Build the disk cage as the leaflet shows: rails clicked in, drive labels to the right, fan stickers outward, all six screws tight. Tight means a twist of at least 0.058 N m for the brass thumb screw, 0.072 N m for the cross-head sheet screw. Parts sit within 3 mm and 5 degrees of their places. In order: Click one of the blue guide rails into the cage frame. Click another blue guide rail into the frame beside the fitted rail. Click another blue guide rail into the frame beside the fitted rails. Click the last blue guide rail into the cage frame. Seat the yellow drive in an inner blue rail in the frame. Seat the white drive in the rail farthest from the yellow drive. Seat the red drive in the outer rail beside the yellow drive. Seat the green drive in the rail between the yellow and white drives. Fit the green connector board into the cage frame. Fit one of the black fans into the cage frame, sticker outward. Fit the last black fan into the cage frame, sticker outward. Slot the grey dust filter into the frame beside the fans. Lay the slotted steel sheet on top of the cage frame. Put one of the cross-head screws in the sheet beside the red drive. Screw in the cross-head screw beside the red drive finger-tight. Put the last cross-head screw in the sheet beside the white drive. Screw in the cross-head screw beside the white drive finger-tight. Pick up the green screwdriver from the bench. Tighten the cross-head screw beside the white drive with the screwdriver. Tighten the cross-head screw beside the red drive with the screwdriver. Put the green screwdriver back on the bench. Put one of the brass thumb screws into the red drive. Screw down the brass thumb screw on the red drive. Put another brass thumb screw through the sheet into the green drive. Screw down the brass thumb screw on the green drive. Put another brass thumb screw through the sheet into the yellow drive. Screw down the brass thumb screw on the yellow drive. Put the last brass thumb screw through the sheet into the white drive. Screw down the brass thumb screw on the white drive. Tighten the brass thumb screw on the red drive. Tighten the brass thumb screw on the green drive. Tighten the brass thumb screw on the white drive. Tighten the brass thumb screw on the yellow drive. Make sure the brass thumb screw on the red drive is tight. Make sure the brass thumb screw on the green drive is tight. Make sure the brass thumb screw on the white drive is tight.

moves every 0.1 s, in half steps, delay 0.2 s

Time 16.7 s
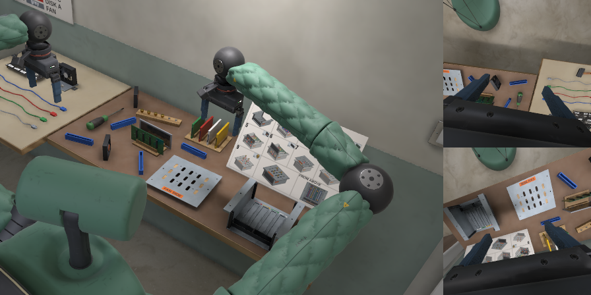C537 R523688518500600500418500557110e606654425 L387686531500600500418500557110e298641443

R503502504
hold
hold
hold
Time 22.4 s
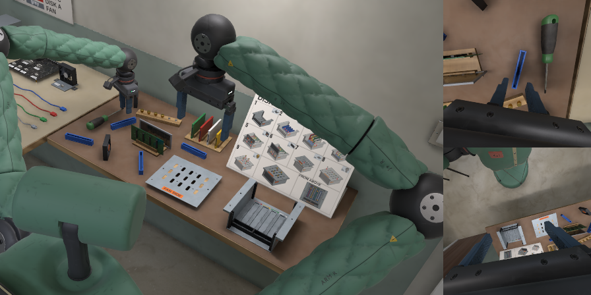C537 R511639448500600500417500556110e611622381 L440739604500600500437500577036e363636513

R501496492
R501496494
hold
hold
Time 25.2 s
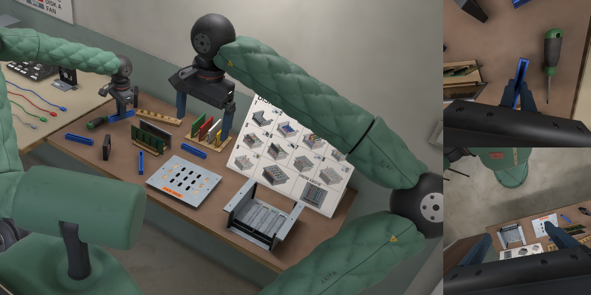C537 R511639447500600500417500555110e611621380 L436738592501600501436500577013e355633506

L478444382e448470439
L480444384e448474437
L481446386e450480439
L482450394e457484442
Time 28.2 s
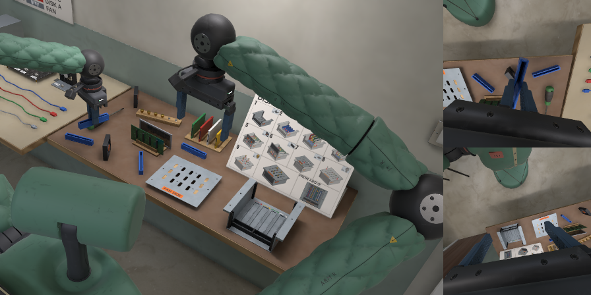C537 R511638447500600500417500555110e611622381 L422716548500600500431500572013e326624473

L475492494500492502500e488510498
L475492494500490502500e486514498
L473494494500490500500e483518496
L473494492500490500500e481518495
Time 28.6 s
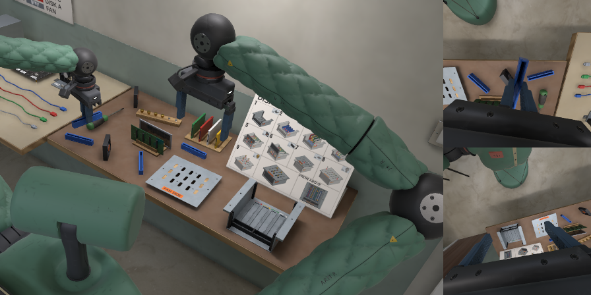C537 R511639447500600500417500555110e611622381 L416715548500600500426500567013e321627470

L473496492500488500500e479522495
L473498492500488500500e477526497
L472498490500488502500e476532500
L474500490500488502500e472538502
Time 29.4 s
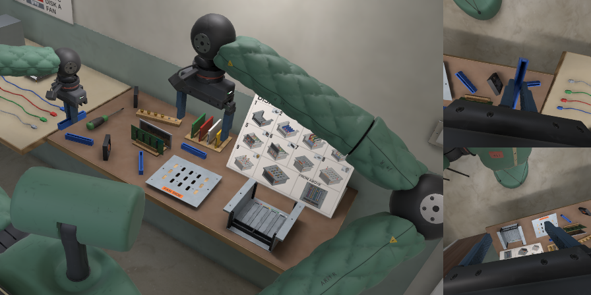C537 R511638447500600500417500555110e611622381 L405716545500600500416500554013e308642466

L494504489500492502500e477570524
L497506490500494500500e480574525
L499506492500494500500e482578529
L503504491e487580532
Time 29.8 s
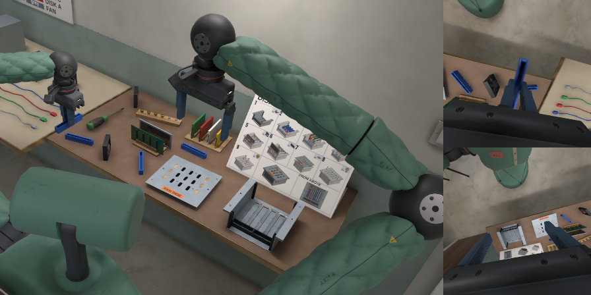C537 R511638447500600500417500555110e611622381 L403718543500600500413500548013e301656468

L505504491500496500500e489584534
L505504491500496500500e493586535
L507502491e497584535
L509502493500498502500e504580538
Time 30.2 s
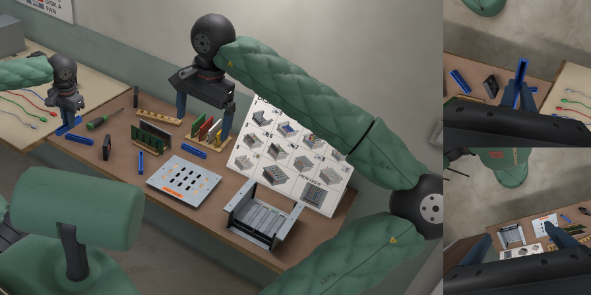C537 R511638447500600500417500555110e611622381 L404720542500600500411500545013e298673473

L509502493e505576536
L509502493500498500500e506564529
L509500493500498500500e508562529
L511500492e511560531
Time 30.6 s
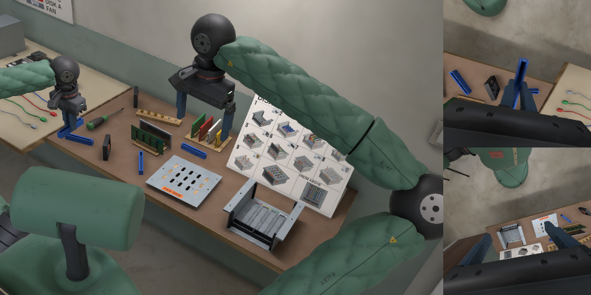C537 R511639447500600500417500555110e611622381 L406721541500600500410500544013e298686479

L511500494e512548528
L513500494500498500500e514544528
L515498494e516538528
L517498493e516534528
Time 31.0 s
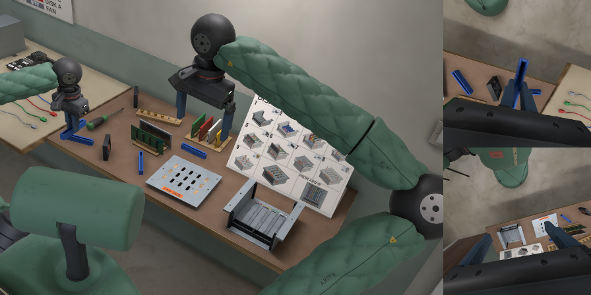C537 R511638447500600500417500555110e611622381 L408721540500600500410500543013e300695483

L519498491e518532528
L519496491
L521496493500502500500
L521496493e520526527
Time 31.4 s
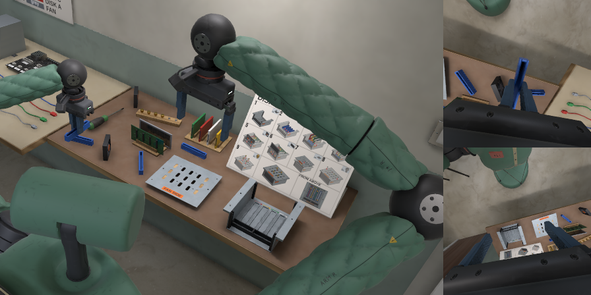C537 R511639447500600500417500555110e611622381 L413722539500600500410500543013e303701488

Re500502510 L523494492e520518527
L525492492e522516527
Re500506510 L531488489500502500500e527516534
L533488489e530514536
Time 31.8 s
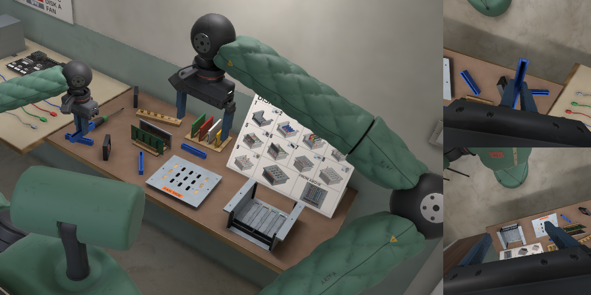C537 R511639447500600500417500555110e611622381 L417721538500600500410500544013e306704492

L531490491500504500500e525510533
Re500502510 L531490491e527504528
Re500506510 L531488489500502500500e524500527
L532484487500504500500e529502532
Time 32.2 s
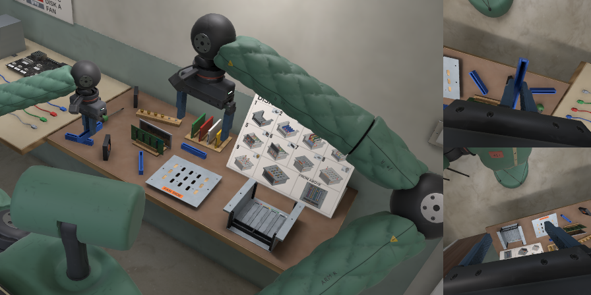C537 R511638447500600500417500555110e611621381 L424720537500600500411500546013e312705498

Re500506510 L532482487e529498528
L532482487500504500500e530496526
Re500506510 L534480487e528492526
L534480487500504498500e528488524
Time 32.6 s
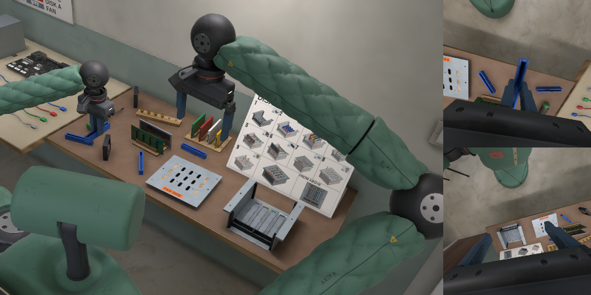C537 R511638447500600500417500555110e611622381 L431717535500600500412500548013e318705504

L534478487e530488526
L532478487500504500500e528484524
L532478485e530478524
L530476483502502500500e530480522
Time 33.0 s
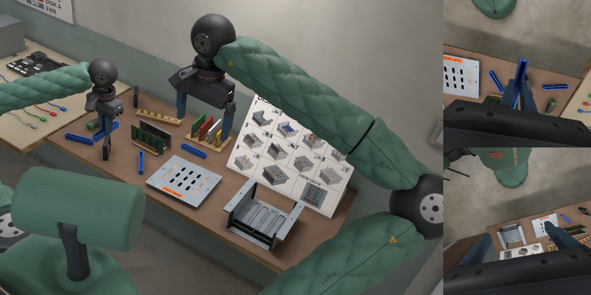C537 R511638447500600500417500555110e611622381 L439713532500600500414500551013e323701509

L532474483502504500500e528482522
L530474483500504500500e527478520
L530474483e527472518
L530472481500502500500e529470518
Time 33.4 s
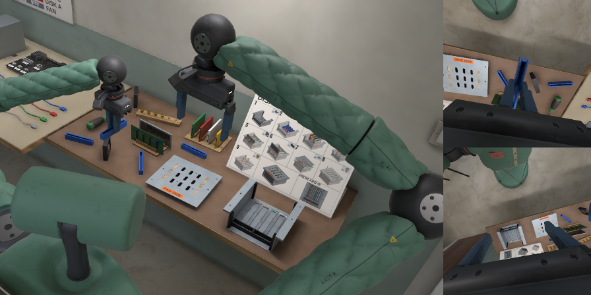C537 R511639447500600500417500555110e611622381 L445708529500600500415500553013e329696513

L528470482500504500500e522470515
L526472482e524474515
L524472482e520472511
L523474480500502500500e522472511
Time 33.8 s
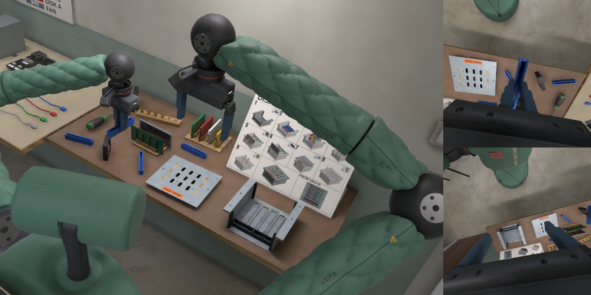C537 R511638447500600500417500555110e611622381 L451702526500600500416500554013e334689516

L521472481e522470509
L520472483e519470507
L520472483e517468506
L518474483e517468504
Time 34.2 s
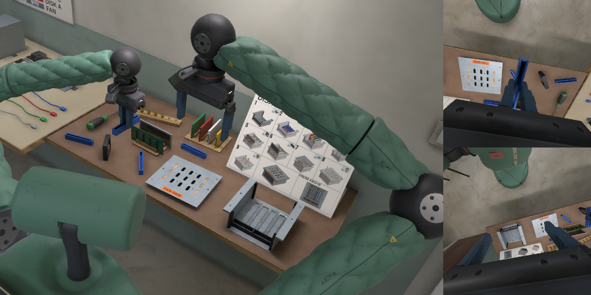C537 R511638447500600500417500555110e611622381 L456697523500600500416500555013e337682518

L515474481e515474504
L514474484e514472502
L512474484e512476502
L512474484e514476502
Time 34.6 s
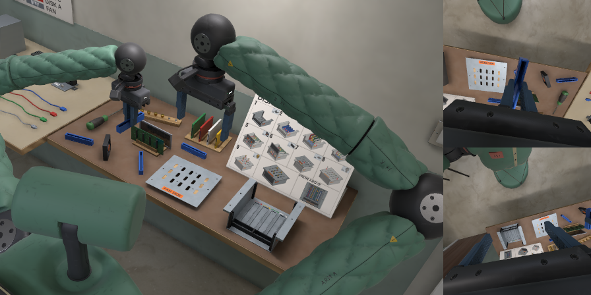C537 R511639447500600500417500555110e611622381 L459692520500600500416500555013e340675518

L512478486500498500500e510476500
L510478486e510476499
L508478485500498500500e510478499
L508480485e512480500
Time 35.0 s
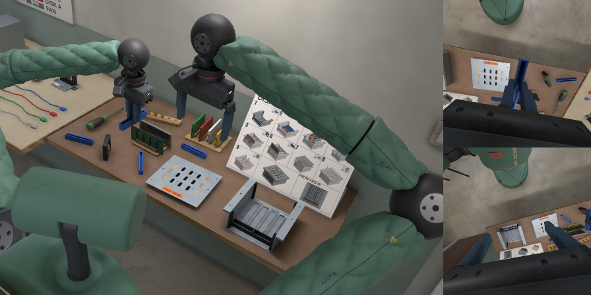C537 R511639447500600500417500555110e611622381 L462688517500600500416500554013e342669517

L506480487e508480499
L506482489500498500500e508482499
L506484489e508486501
L504484489e506486499
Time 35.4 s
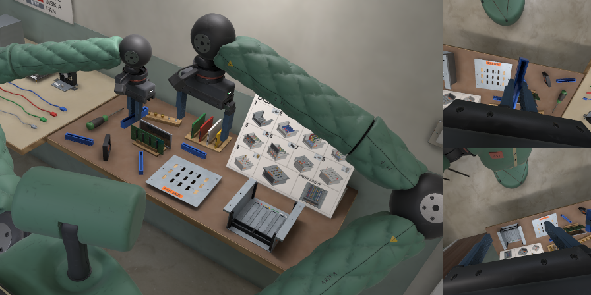C537 R511638447500600500417500555110e611622381 L463684515500600500415500553013e343664516

L502486490500498500500e506488499
L503488491e506490499
L503488491e506490499
L503488491
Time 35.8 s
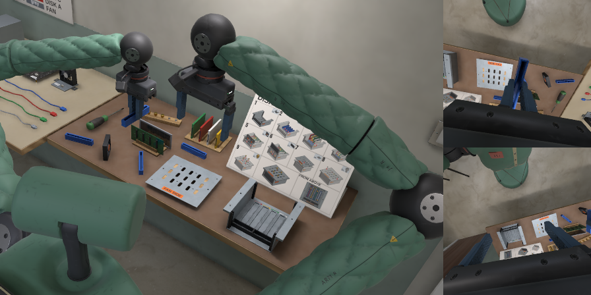C537 R511639447500600500417500555110e611622381 L464682513500600500415500552013e343661515

L503490493502498500500
hold
L501494496
hold
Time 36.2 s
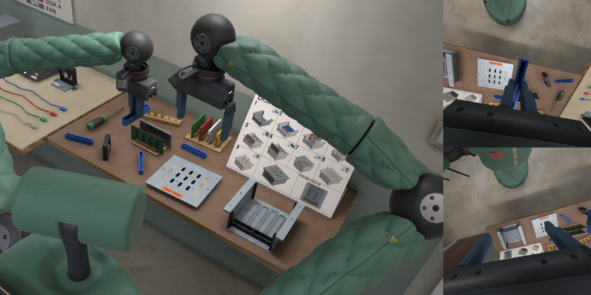C537 R511638447500600500417500555110e611622381 L464680513500600500414500551013e344659515

hold
hold
L533512491
L568530484e556476524
L594542482e577470531
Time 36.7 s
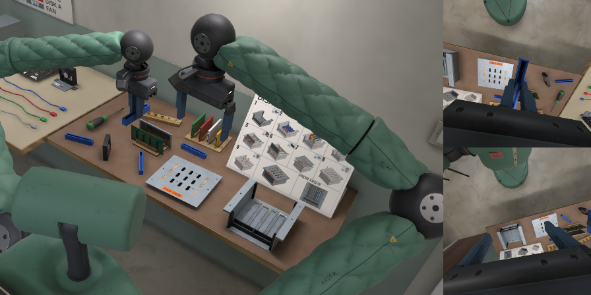C537 R511638447500600500417500555110e611622381 L465680513500600500414500551013e346659516

L606548480e594478536
L614554477e607482538
L612554479500500498500e611484536
L614554479e616488533
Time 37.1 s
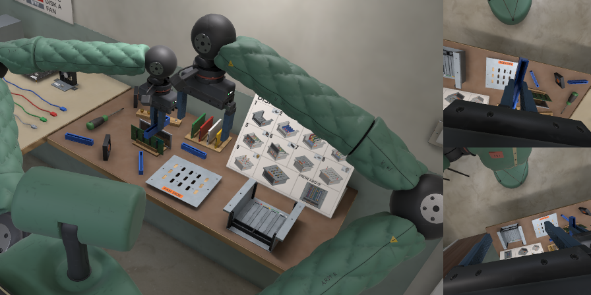C537 R511639447500600500417500555110e611622381 L486691509499600500414499551013e366652523

L612554477e618494529
L614554477e623500526
L612552479e623504522
L614554479e626510517
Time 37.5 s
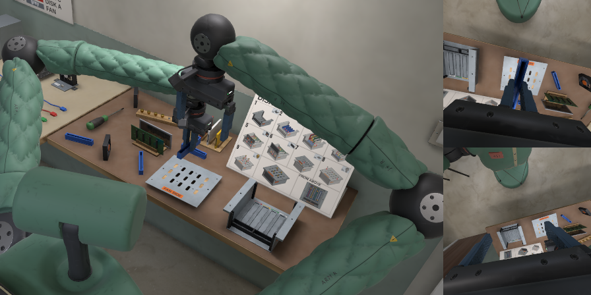C537 R511639447500600500417500555110e610622381 L511704505499600500414499551013e392649528

L614554479e625514512
L616554478e628520507
L614552479e626526503
L606550480e617526499
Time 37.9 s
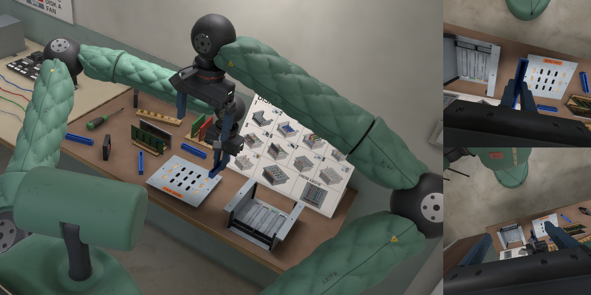C537 R511639447500600500417500555110e610622381 L537716501499600500414499551013e419650530

L596546481e606528494
L565536488e574528497
L533528493e542522500
L510512499
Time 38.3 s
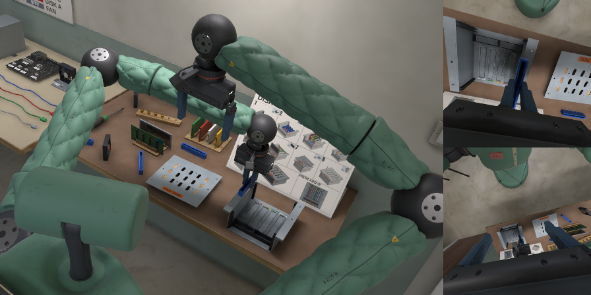C537 R511639447500600500417500555110e610621381 L559727497499600500414499551013e440654529

hold
hold
hold
hold
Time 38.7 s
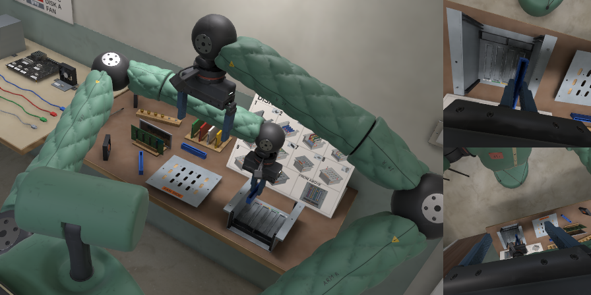C537 R511638447500600500417500555110e610621381 L562730496500600500414500551013e442655529

hold
hold
L496498503
hold
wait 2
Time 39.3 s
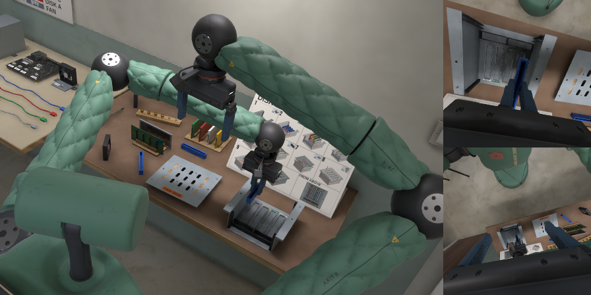C537 R511638447500600500417500555110e610621381 L562731497500600500414500551013e441655529

L496508499498500500500
L494522501
L496544501
L498560500
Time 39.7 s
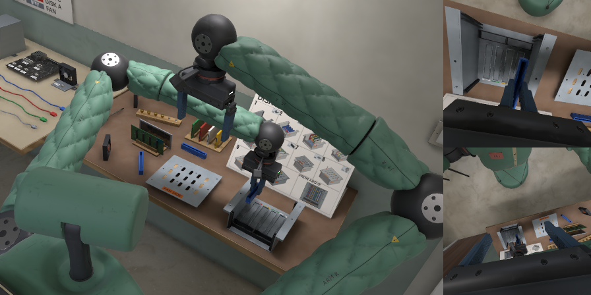C537 R511638447500600500417500555110e610621381 L561732497500600499414500551013e441657530

L498568498e516538510
L498566498e515534508
L500542498
L498522498
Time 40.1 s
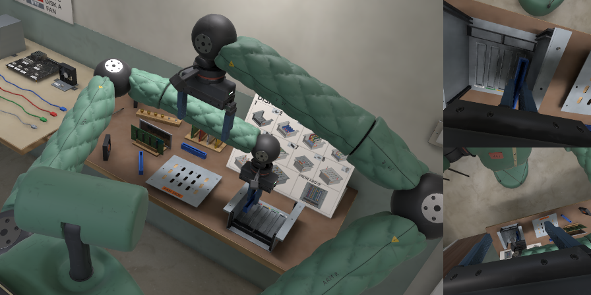C537 R511639447500600500417500555110e610621381 L561746497500600499414500551013e443663532

L498508498
hold
hold
hold
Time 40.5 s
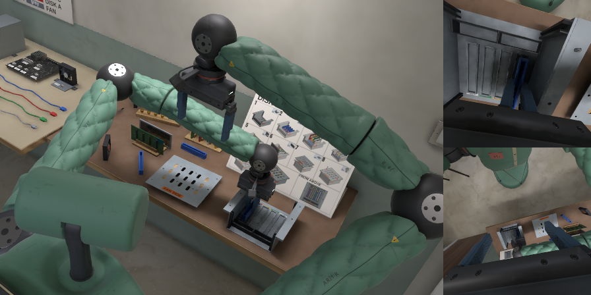C537 R511638447500600500417500555110e610621381 L561751497500600499414500551013e444665532

L499496496
L501494494502500498500
hold
hold
L498498498
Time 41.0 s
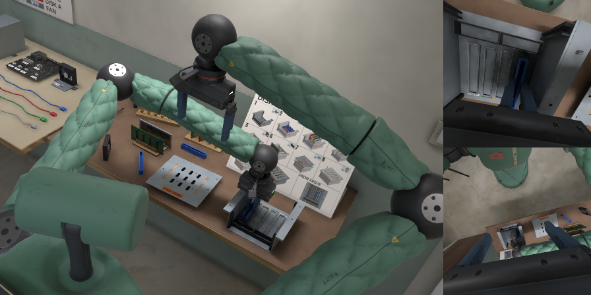C537 R511639447500600500417500555110e610621381 L562751496501600500414501551013e444665532

hold
hold
L498500498
hold
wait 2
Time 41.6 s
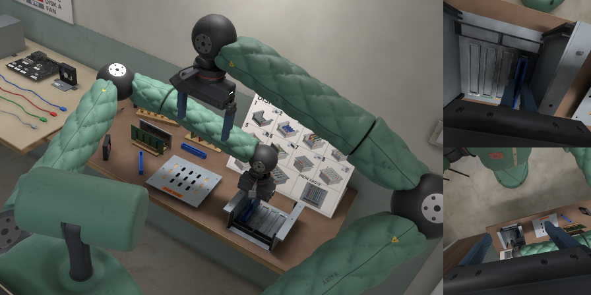C537 R511639447500600500417500555110e610621381 L562752496501600500414501551013e444665532

L498498500498500500500
L498502500498500502500
L498504500
L498502500
